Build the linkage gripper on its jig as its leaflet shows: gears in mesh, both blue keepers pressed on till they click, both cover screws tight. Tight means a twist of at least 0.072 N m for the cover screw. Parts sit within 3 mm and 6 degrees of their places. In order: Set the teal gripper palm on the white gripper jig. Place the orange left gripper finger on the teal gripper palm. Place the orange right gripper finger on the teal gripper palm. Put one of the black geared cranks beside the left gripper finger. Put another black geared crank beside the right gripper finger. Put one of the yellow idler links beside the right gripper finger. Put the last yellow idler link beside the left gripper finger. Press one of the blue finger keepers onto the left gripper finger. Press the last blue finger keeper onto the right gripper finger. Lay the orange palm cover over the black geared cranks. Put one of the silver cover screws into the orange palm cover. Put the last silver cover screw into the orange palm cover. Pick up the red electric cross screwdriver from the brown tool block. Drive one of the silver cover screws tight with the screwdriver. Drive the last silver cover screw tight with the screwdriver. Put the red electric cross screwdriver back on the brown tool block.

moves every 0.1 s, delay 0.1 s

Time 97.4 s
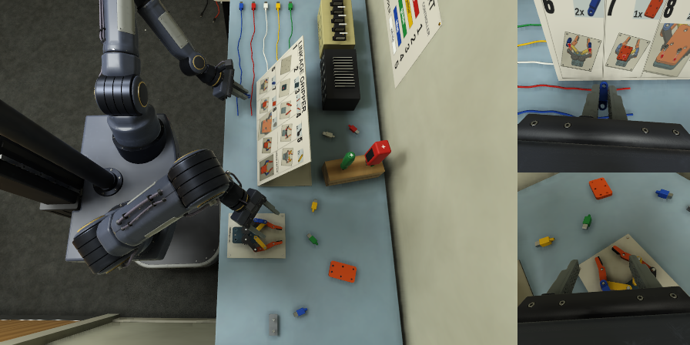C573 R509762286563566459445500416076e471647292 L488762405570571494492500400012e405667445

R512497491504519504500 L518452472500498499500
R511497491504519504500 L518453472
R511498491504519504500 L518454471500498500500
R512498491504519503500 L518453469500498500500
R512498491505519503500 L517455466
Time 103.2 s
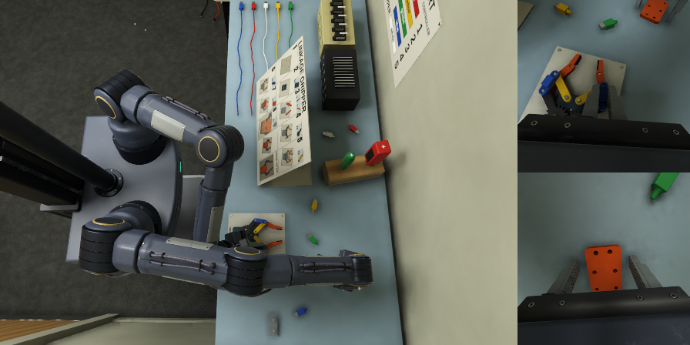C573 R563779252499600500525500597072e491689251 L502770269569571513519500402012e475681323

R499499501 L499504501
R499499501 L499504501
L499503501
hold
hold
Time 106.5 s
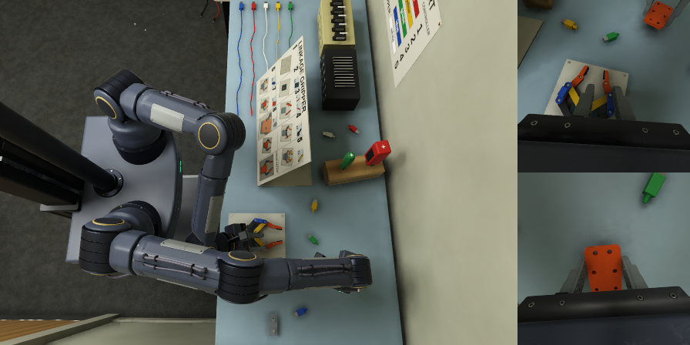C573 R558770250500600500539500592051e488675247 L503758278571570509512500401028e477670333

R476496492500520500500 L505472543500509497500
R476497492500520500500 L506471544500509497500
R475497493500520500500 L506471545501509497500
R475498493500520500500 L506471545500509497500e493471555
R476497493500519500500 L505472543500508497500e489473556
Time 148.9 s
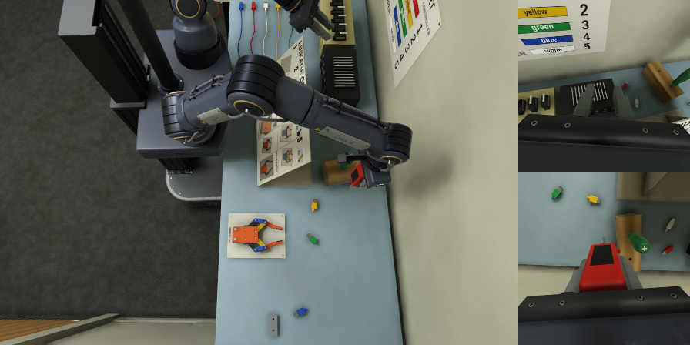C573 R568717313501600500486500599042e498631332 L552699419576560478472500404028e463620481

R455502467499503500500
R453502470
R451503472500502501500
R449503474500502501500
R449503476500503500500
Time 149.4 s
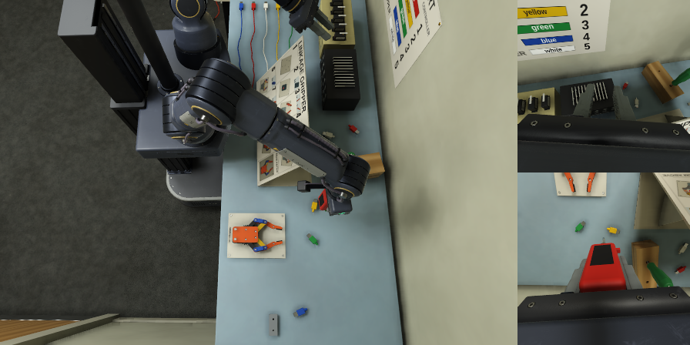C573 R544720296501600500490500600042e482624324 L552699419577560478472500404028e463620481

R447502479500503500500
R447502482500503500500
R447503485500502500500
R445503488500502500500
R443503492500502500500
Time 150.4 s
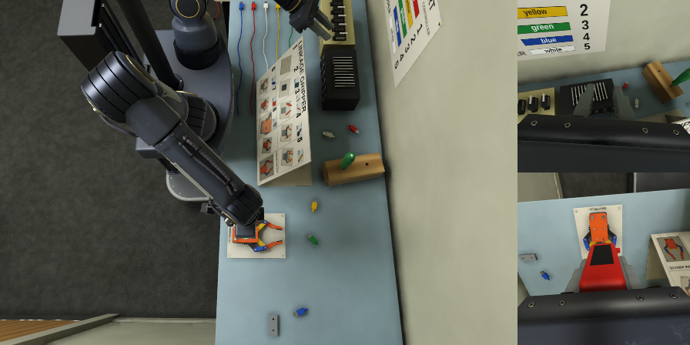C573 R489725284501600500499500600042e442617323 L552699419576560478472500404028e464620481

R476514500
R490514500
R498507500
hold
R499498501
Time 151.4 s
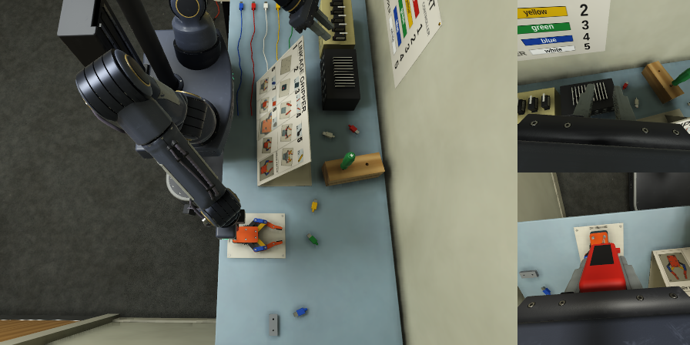C573 R479732284501600500500500600042e440617324 L552699419577560478472500404028e464620481

R499503501
R499503501
R499504501
R499505501
R499506501
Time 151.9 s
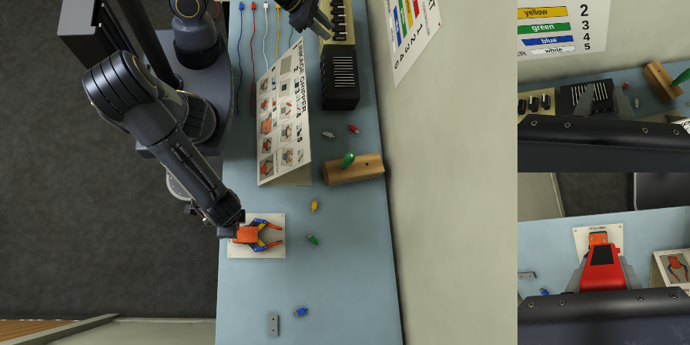C573 R479734285501600500500500600042e443617323 L551699419577560478472500404028e464620481

hold
R500507500
hold
hold
R499507501
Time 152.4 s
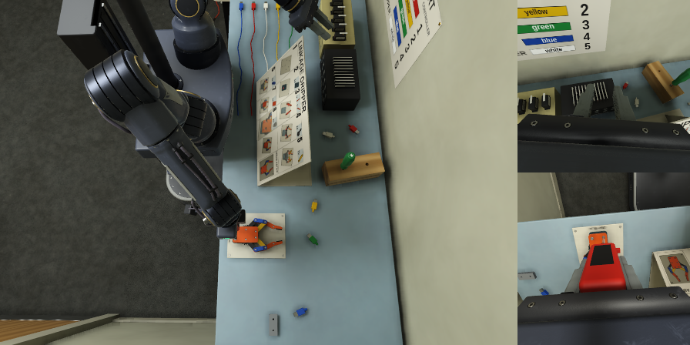C573 R480734285501600500500500600042e444617323 L551699419577560478472500404028e464620481

hold
hold
hold
hold
hold
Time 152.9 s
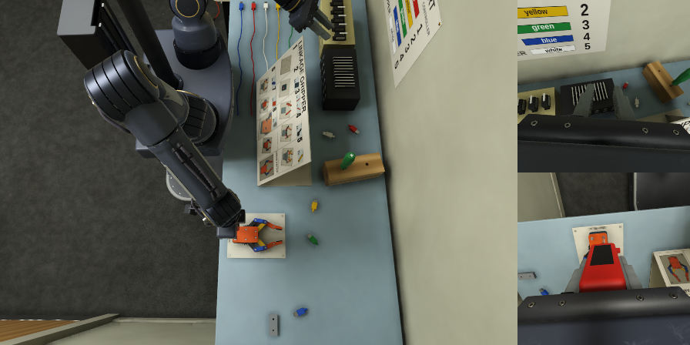C573 R479734285501600500500500600042e444617323 L551699419577560478472500404028e464620481

hold
R500507501
hold
hold
hold
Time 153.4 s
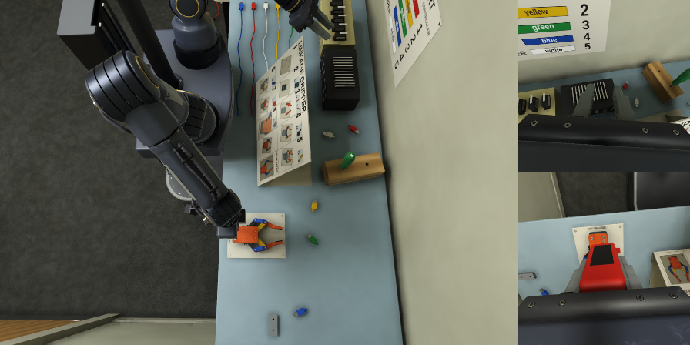C573 R480734285501600500501500600042e444617323 L551699419577560478472500404028e464620481

hold
hold
hold
R499506501
hold
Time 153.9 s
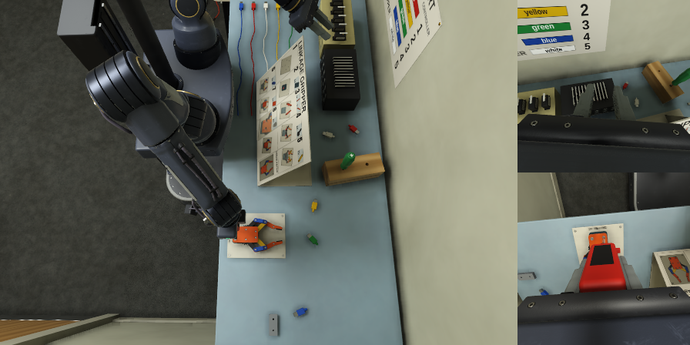C573 R480735285501600500500500600042e444617323 L551699419577560478472500404028e464620481

hold
hold
R499506501
hold
hold
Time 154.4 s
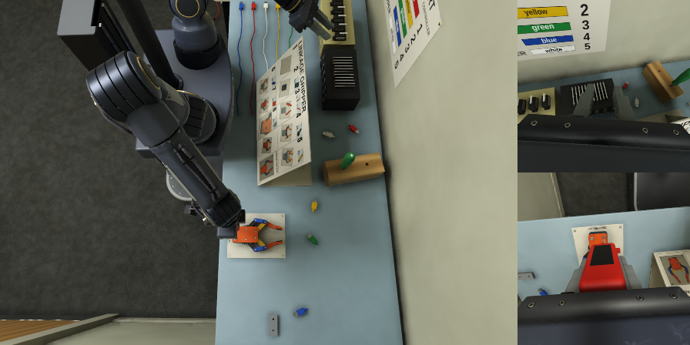C573 R479735285501600500499500600042e445617323 L551699419577560478472500404028e464620481

R500505500
hold
hold
R499506500
hold
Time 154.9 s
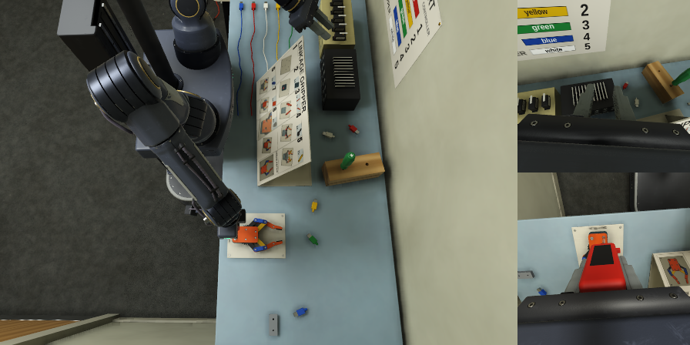C573 R480735285501600500498500600042e445617323 L551699419577560478472500404028e464620481

hold
R499503500
R499501500
R499500500500500500500
R499499500500498500500
R499499501499494500500
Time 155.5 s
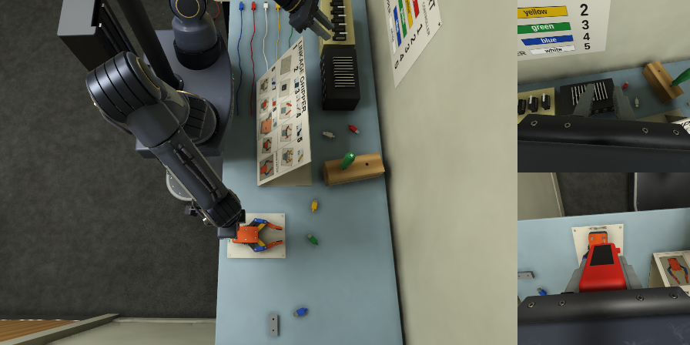C573 R480735285501600500498500600042e444617323 L552699419577560478472500404028e464620481

R499498501499491500500
R499496501
R499494500
hold
hold
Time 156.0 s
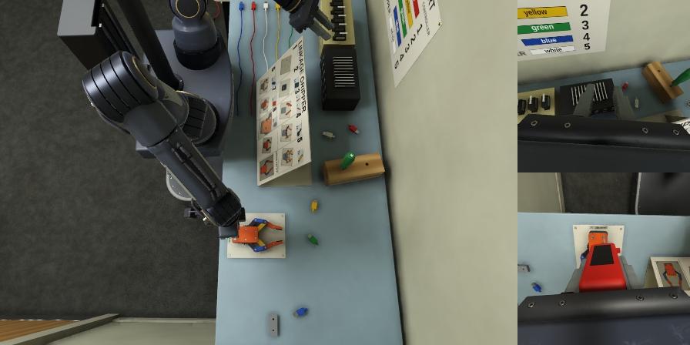C573 R479734285501600500489500599042e443617323 L552699419577560478472500404028e464620481

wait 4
R500499501
hold
hold
hold
R499493493
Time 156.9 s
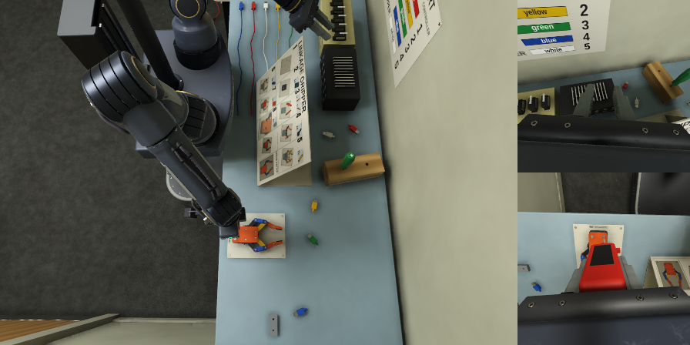C573 R480734285501600500489500599042e443617323 L552699419577560478472500404028e464620481

R499490485
R499494481
R499501483
R499504489
R499503496
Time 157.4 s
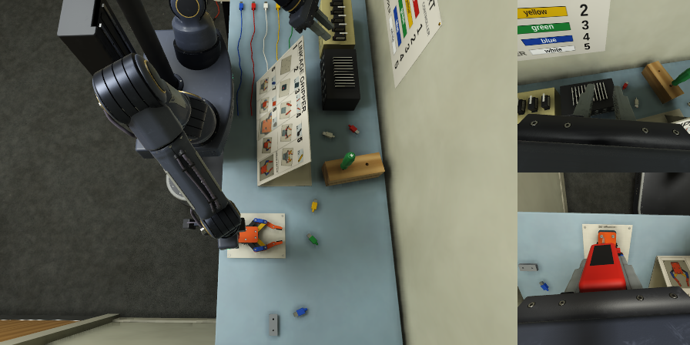C573 R480733277501600500489500599042e447617322 L552699419577560478472500404028e464620481

R498503500
R499504501
R500504501
R500506501
R500507501500499499500
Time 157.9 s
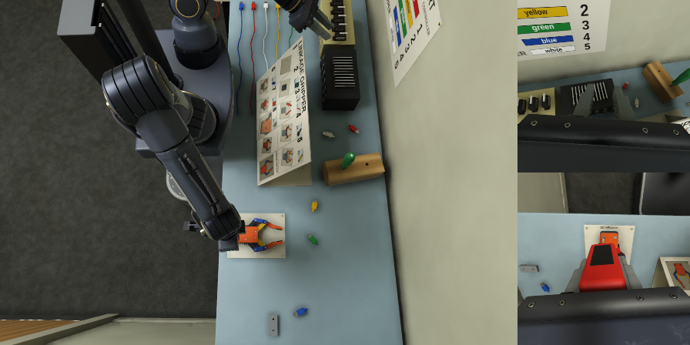C573 R480734277501600500490500599042e451618321 L551699419577560478472500404028e464620481

hold
hold
hold
hold
R500507501
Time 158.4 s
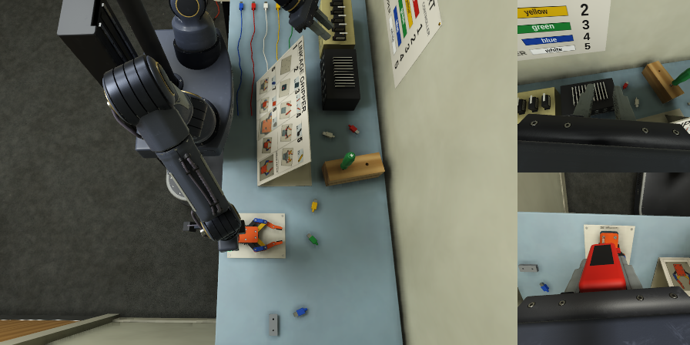C573 R479734277501600500489500599042e451618321 L551699419577560478472500404028e464620481

hold
hold
hold
hold
R500507501
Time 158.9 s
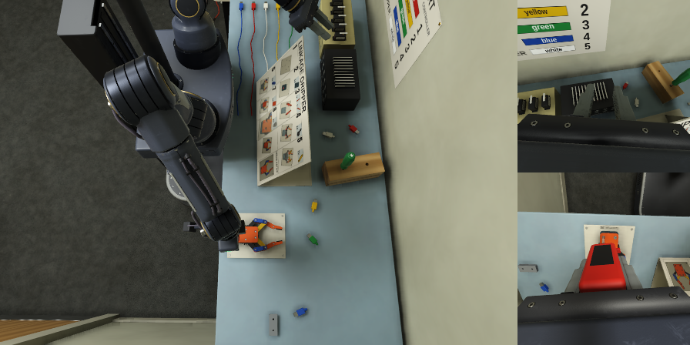C573 R479734277501600500489500599042e451618321 L551699419577560478472500404028e464620481

hold
hold
hold
hold
hold
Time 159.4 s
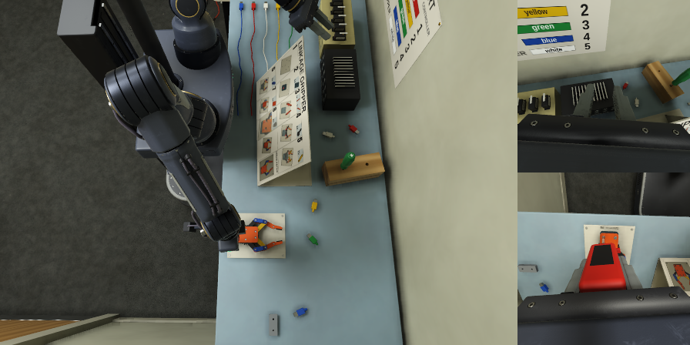C573 R479734277501600500489500599042e451618321 L551699419577560478472500404028e464620481

hold
hold
R499506501
hold
hold
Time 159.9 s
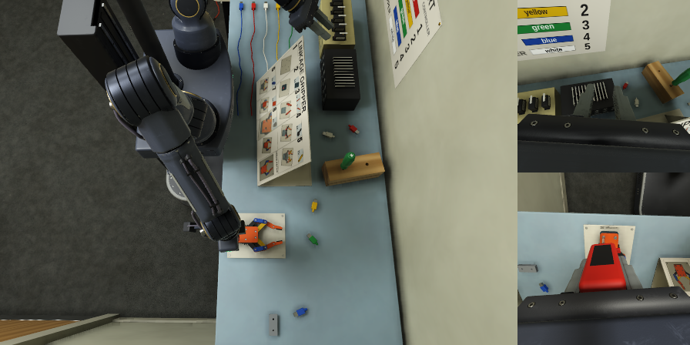C573 R479735277501600500489500599042e452618321 L551699419577560478472500404028e464620481

R500506501
hold
hold
hold
hold
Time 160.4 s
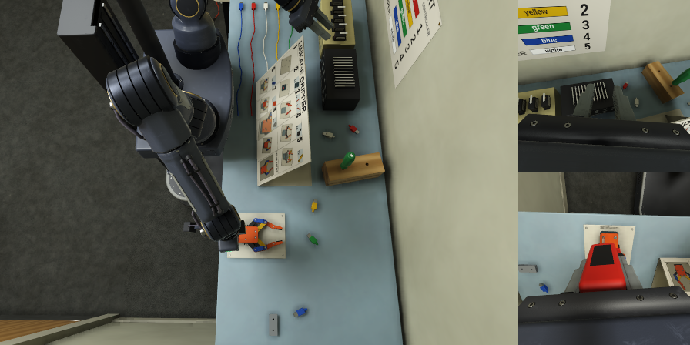C573 R480735277501600500489500599042e452618321 L551699419577560478472500404028e464620481

hold
hold
R500506501
hold
hold
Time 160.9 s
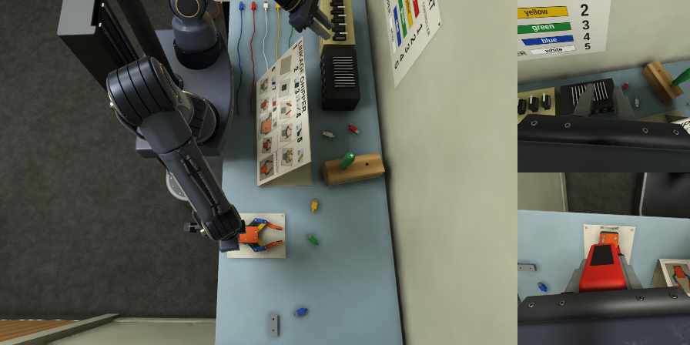C573 R480735277501600500486500599042e452618321 L551699419577560478472500404028e464620481

hold
R499503501
R499501501
R499500501500501499500
R499500501500499499500
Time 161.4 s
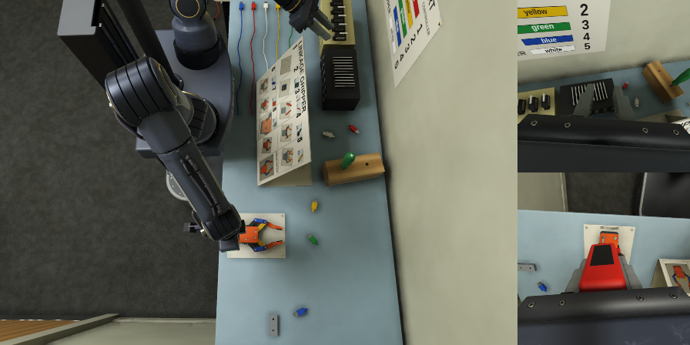C573 R480735277501600500487500599042e452618321 L552699419577560478472500404028e464620481

R500499501500495500500
R500499501500492500500
R499497501500493500500
R499494501
hold
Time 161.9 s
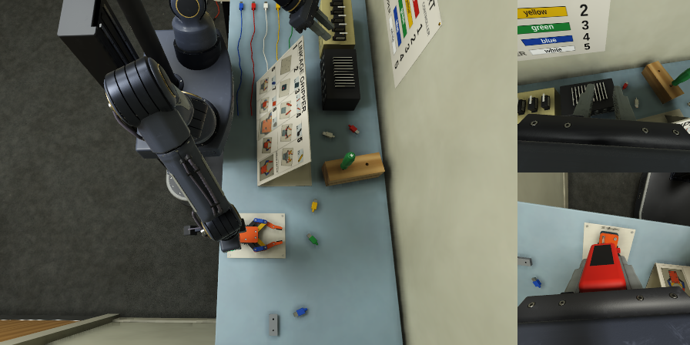C573 R480735277501600500478500598042e451618321 L552699419577560478472500404028e464620481

R499497500
hold
hold
R502486501
R507475501
R525476502
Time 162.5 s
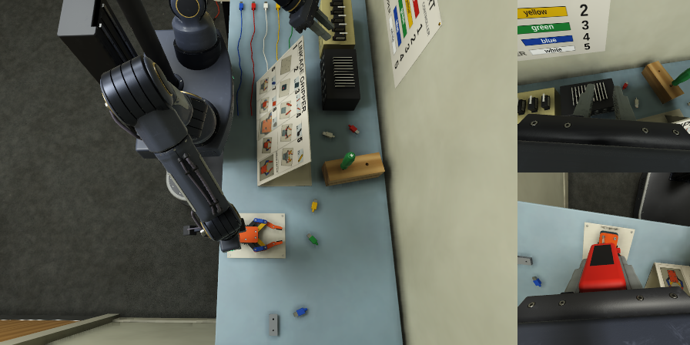C573 R480731277501600500478500598042e445617323 L552699419576560478472500404028e464620481

R543486504
R555492504500500500500
R558493505500501499500
R556494507e541504500
R555493510
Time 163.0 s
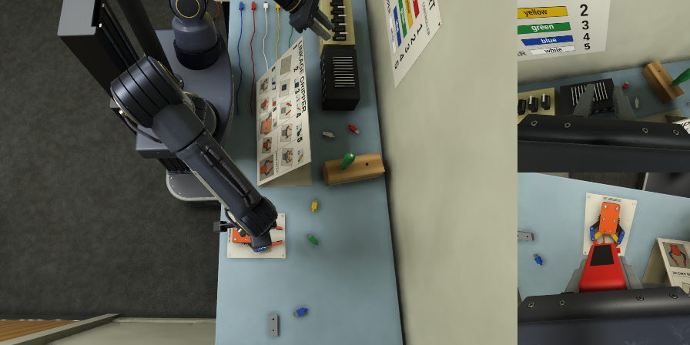C573 R502725278501600500479500598042e456618321 L552699419577560478472500404028e464620481

R556493514
R553494517500501500500
R553493521
R551493525
R550493528
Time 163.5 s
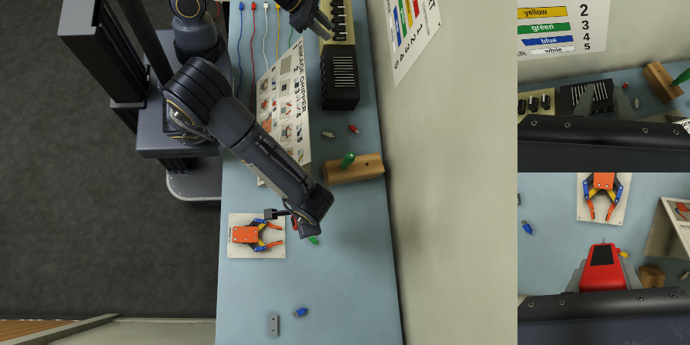C573 R530722285501600500480500598042e475621323 L552699419577560478472500404028e464620481

R548493529
R548493530500501499500
R546494532
R545494535
R543493538
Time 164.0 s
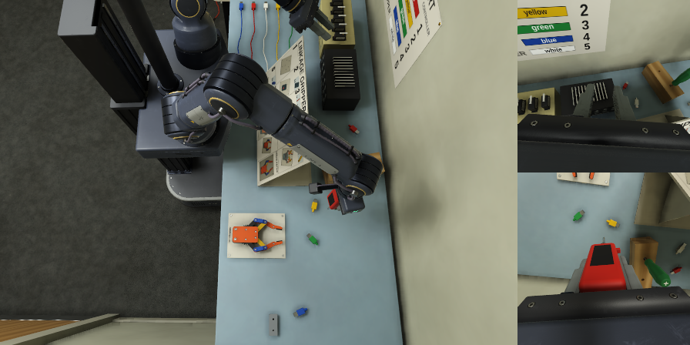C573 R556720300501600500481500598042e491627329 L552699419577560478472500404028e464620481

R540493541
R537494542500501500500
R536494544
R535494545
R532496544e523519524
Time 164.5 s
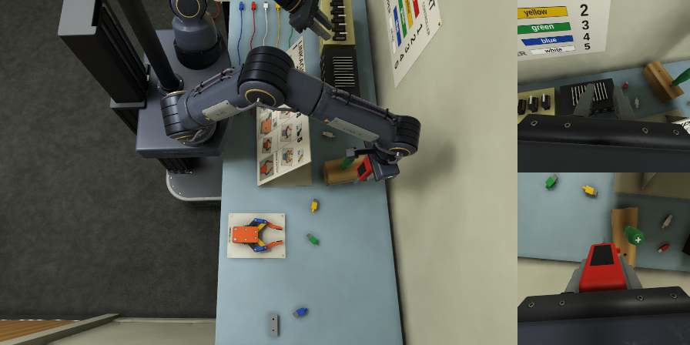C573 R577717321501600500482500598042e504634339 L552699419577560478472500404028e464620481

R530500542
R520509528500501499500
R509515513
R501511502
hold
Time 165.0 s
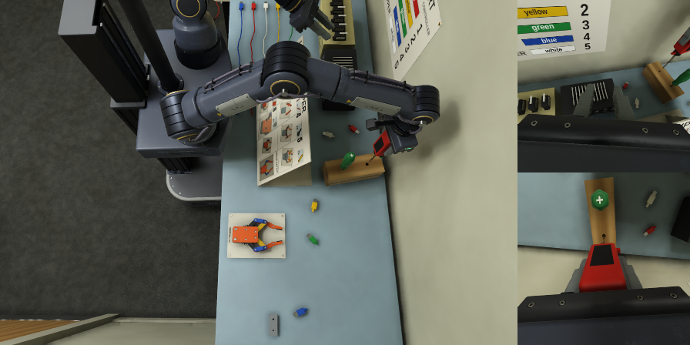C573 R590721338501600500483500598042e513643348 L552699419577560478472500404028e463620481

R499499500
hold
R499499500
R499505500500499500500
R499512500
R499517500
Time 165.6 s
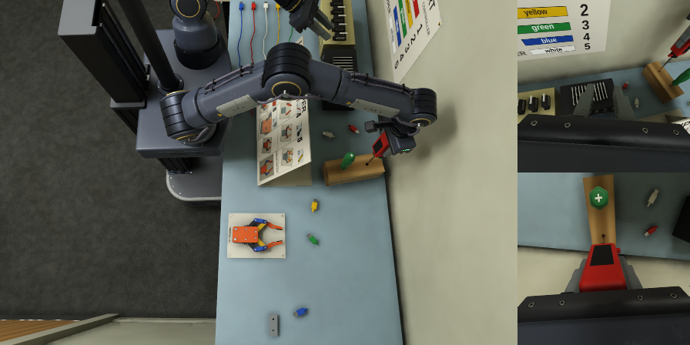C573 R590724338501600500482500598042e514643348 L552699419577560478472500404028e463620481

R499519499
R499527500
R499532500
R499527500
R499519500
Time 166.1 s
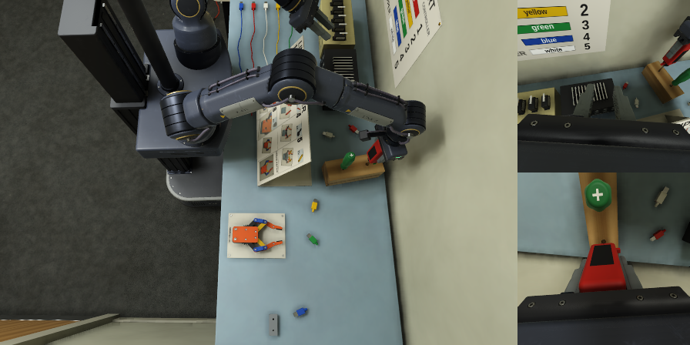C573 R590738338501600500482500598042e517647348 L552699419577560478472500404028e464620481

R499508501
hold
hold
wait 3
R499497500
R499497499
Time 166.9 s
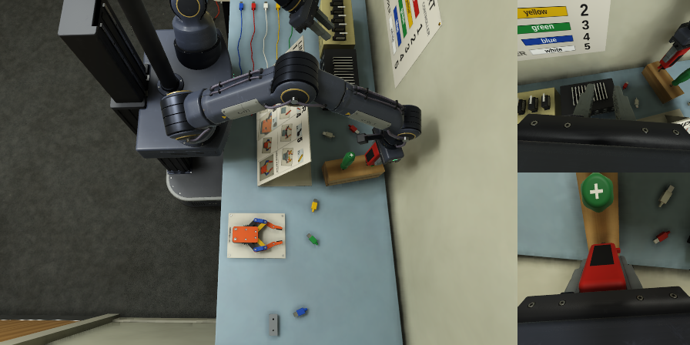C573 R590741338501600500482500598042e519650348 L552699419577560478472500404028e463620481

hold
hold
hold
R499499501500500500528
hold
hold
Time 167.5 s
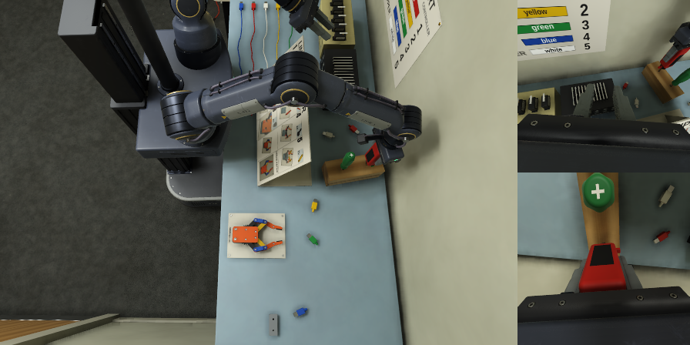C573 R590741338501600500482500598042e518650348 L552699419577560478472500404028e464620481

R499498500
hold
hold
hold
hold
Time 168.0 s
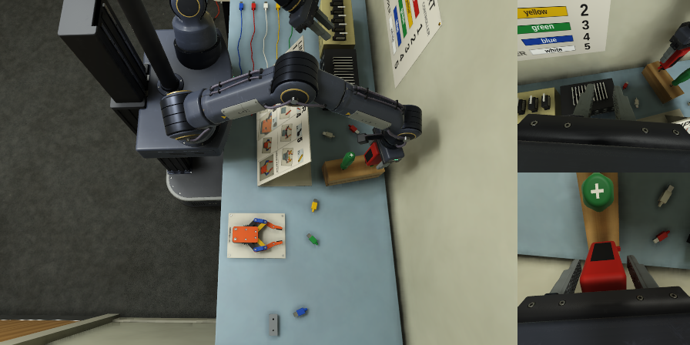C573 R590741338501600500482500598070e518650348 L552699419577560478472500404028e464620481

R499494500
R499483500
R499469500
R498460500
R498454500
R498452500
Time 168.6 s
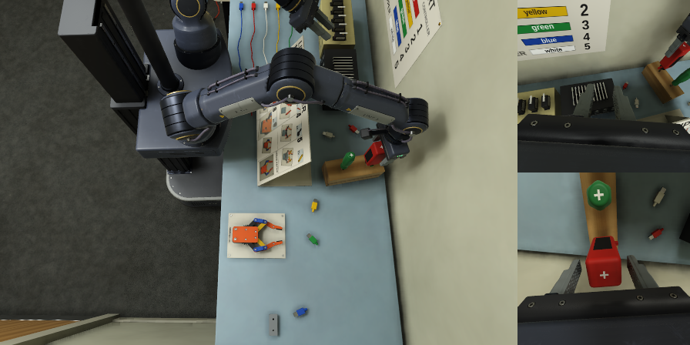C573 R590730338501600500482500598070e516646347 L552699419577560478472500404028e464620481

R492456501
R480466501
R467476503e471471503
R459486503
R461493504
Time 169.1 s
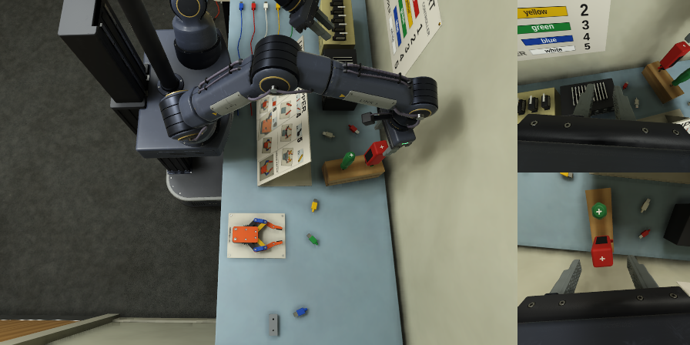C573 R583711339501600500482500598070e506635347 L552699419577560478472500404028e464620481

R470496503
R482498502
R491499500
hold
hold
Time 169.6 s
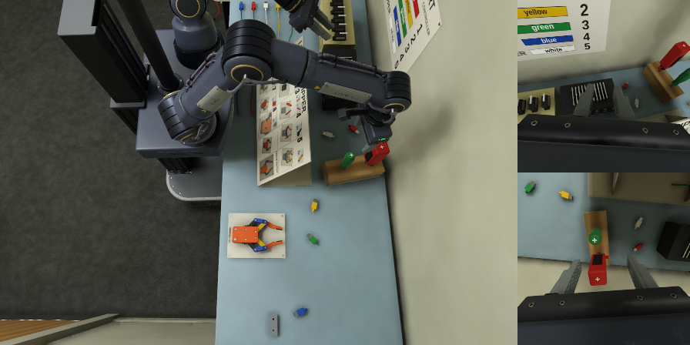C573 R570709340501600500482500598070e495626346 L552699419577560478472500404028e464620481

hold
hold
hold
hold
hold
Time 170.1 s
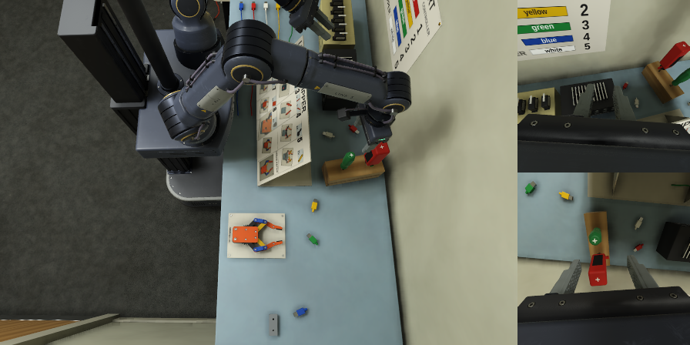C573 R570709340501600500482500598070e495626346 L552699419577560478472500404028e464620481

hold
hold
hold
hold
hold
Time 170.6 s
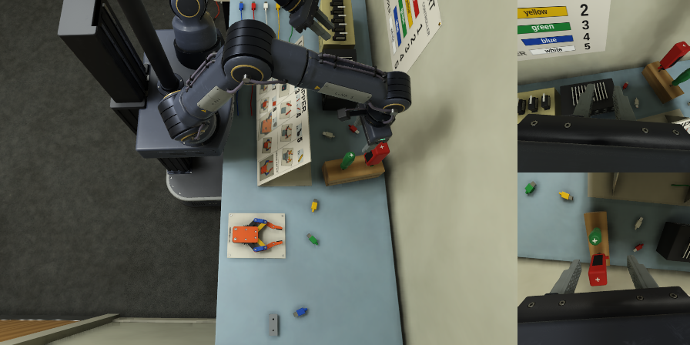C573 R570709340501600500482500598070e495626346 L552699419577560478472500404028e464620481

done
